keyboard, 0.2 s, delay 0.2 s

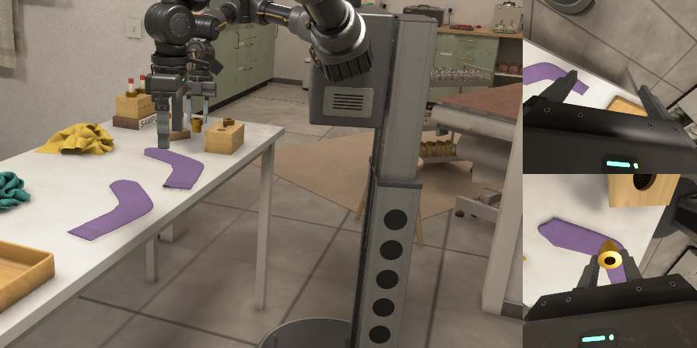R -183 472 1792, -2 98 -21, 100 1 -6, 39. L -162 317 1086, 0 100 0, -7 0 -100, 110. Base. Camera 601, 2 34 94, 100 -5 0

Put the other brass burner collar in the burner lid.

R> d28 r5 w32 x10
